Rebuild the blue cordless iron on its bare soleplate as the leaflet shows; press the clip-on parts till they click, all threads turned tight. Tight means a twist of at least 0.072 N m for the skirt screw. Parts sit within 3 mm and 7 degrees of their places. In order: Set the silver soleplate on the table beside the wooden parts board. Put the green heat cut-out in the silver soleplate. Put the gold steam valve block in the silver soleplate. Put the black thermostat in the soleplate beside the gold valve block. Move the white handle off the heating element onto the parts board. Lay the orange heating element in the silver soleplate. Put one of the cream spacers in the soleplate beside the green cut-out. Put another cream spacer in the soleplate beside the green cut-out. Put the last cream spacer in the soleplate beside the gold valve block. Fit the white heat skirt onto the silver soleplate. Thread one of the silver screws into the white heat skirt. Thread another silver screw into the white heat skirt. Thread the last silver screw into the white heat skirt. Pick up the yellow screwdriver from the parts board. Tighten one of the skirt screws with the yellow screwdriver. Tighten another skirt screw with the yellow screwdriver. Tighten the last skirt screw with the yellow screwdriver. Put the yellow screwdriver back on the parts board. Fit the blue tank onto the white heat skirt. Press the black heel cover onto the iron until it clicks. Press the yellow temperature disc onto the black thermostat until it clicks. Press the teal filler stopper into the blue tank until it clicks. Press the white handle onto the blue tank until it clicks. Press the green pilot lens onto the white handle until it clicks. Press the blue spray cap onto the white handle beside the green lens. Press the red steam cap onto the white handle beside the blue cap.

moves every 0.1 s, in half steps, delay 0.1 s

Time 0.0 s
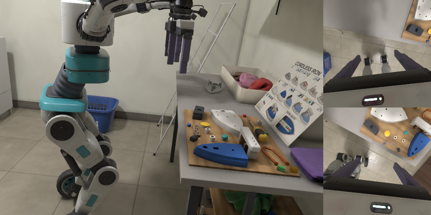C521 R520556496500600500530500405128e469497441 L519562577500600500530500405128e475503638

hold
B500500497
B500500489
B500500478
B500500467
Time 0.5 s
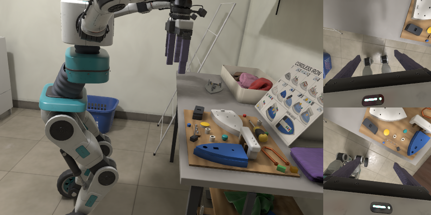C521 R518556494500600500528500404128e468497440 L519562574500600500528500404128e476503637

R500500497 L500500497 B500500457
B500500448
R498500499 B500500440
B500500434
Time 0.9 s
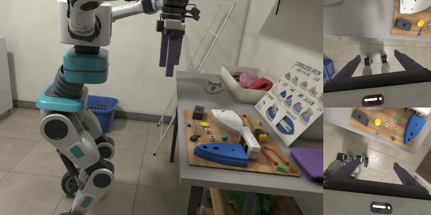C521 R510556481500600500516500401128e452497434 L520562561500600500517500401128e485503627

R498500499 B500500429
B500500425
B500500423
L498500499 B500500422
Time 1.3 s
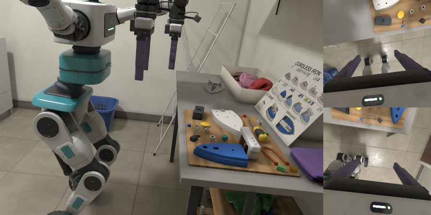C521 R488556459500600500492500400128e424498427 L517562534500600500492500400128e498503610

B500500423
B500500426
B500500430
B500500436
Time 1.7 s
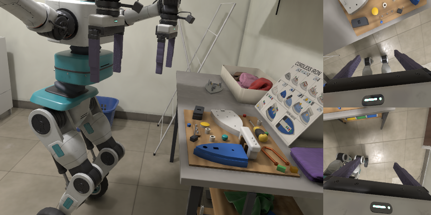C521 R465556445500600500472500404128e393498428 L509562513500600500472500404128e507503587

B500500443
L502500501 B500500451
B500500461
R502500501 B500500471
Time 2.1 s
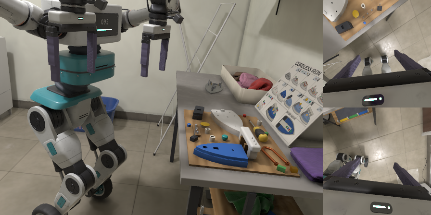C521 R444556437500600500455500411128e369498433 L499562496500600500455500411128e511503569

L502500501 B500500481
hold
R503500500 L502500501 B507500499
B519500501
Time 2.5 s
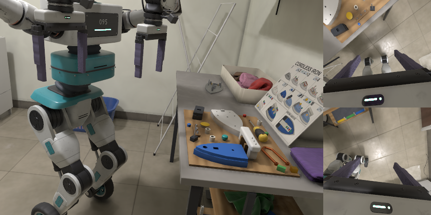C521 R437556435500600500450500414128e362498436 L496562490500600500450500414128e511503563

B533500500
B545500500
B554500500
B559500500
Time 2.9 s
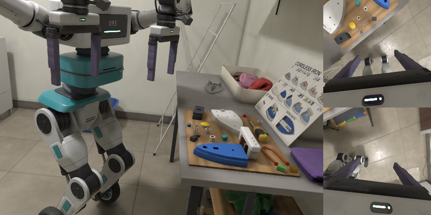C521 R451556427500600500450500414128e373497429 L509562483500600500450500414128e523503557

B560500500
R500500500 B557500500
B550500500
B540500501
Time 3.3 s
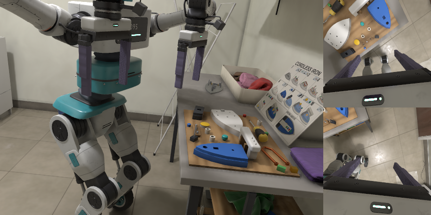C521 R471556415500600500450500414128e396497416 L530563471500600500450500414128e545503544

B528500501
B514500500
B503500501
B498500506
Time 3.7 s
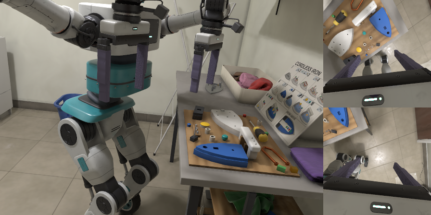C521 R483556409500600500450500414128e408497409 L541563464500600500450500413128e557503537

B499500513
B500500521
B501500527
R502500501 L502500501 B501500533
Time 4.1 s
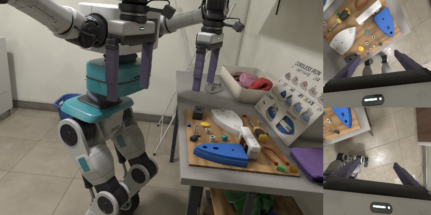C521 R488556411500600500454500411128e412497408 L544563469500600500454500411128e556503541

B501500539
L502500501 B500500545
B500500550
B500500555
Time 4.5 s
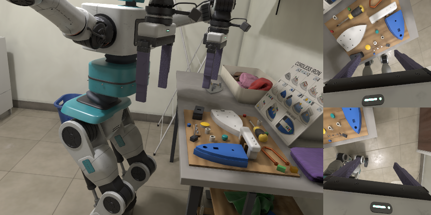C521 R501556415500600500464500407128e427497404 L551563479500600500464500407128e555503553

B500500560
R502500501 B500500565
B500500569
B500500572
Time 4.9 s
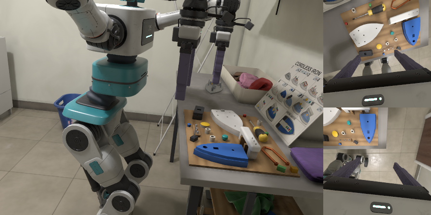C521 R525556427500600500484500401128e451497401 L560562500500600500484500401128e549503571

B500500575
B500500578
L500500503 B500500581
B500500582
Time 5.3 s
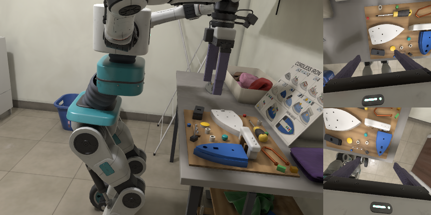C521 R548556447500600500507500400128e482497404 L565562525500600500507500400128e538503592

B500500583
B500500583
B500500583
B500500583
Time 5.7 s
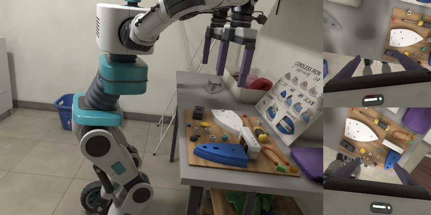C521 R567556473500600500532500405128e514497415 L563562554500600500533500405128e521503612

B500500582
B500500580
B500500578
B500500575
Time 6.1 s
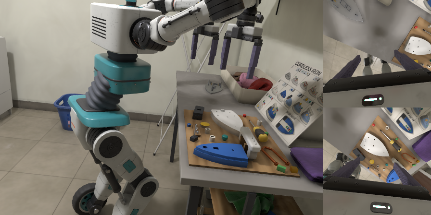C521 R577556499500600500552500415128e542496433 L556562577500600500552500415128e499503626

B500500572
B500500569
L501500498 B500500565
B500500560
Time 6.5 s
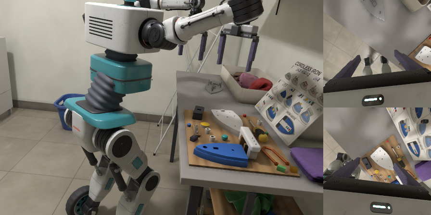C521 R582556530500600500572500430128e562496455 L542562601500600500572500431128e477503633

B500500555
B500500550
B500500545
B500500539
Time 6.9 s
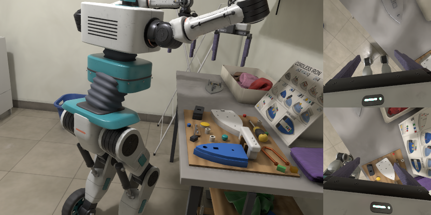C521 R581556549500600500581500442128e574497475 L531562613500600500581500442128e460504635

R501500498 B500500533
L501500498 B500500526
B500500520
B500500513
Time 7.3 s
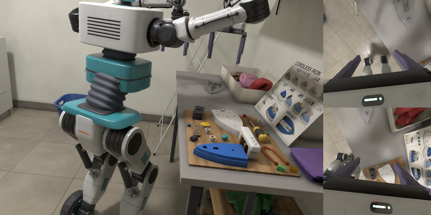C521 R578556563500600500587500451128e579497487 L522562621500600500587500451128e449504635

R500500497 B500500506
L501500498
hold
hold
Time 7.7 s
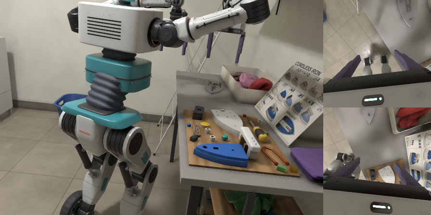C521 R578556565500600500588500453128e580497490 L520562622500600500588500453128e447504635

hold
L469500506
L437500511
L412500517
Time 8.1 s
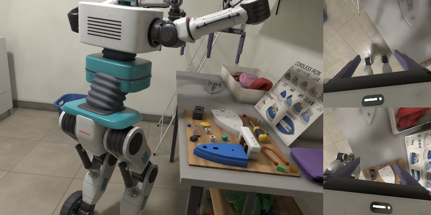C521 R578556565500600500588500453128e580497490 L518563622500600500588500453128e445503636

L398500518
L392500519
L392502519
L391502520e395504516
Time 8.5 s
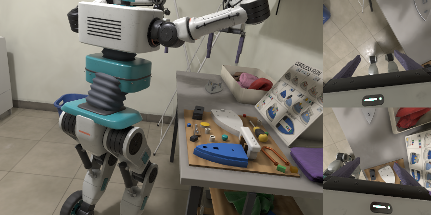C521 R578556565500600500588500453128e580497490 L497563626501600500588499453128e424504645

L391502520e393508509
L391500520e393512502
L390500519e393516493
L392500519e392518485
